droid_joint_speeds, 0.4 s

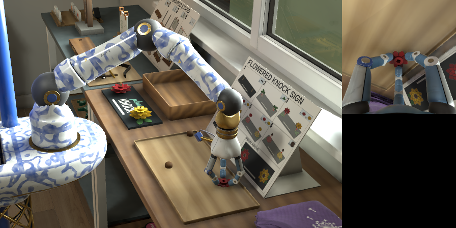R joints 5 58 -53 83 48 64 -73, 497 -320 22, 0 0 -100, 99 12 0, 33, tips 0 -24 145, 21 11 145, -22 12 146. Torso joints 474. Base. Camera -149 -1531 930, 32 83 -46, 93 -36 2

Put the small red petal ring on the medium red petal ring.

[-0.01, -0.02, -0.01, 0.01, -0.02, 0.02, 0.01, 0.87, 0.000, 0.000, 0.000, 0.000, 0.000, 0.000, 0.000, 0.000, 0.000, 0.000, 0.000, 0.000, 0.000]
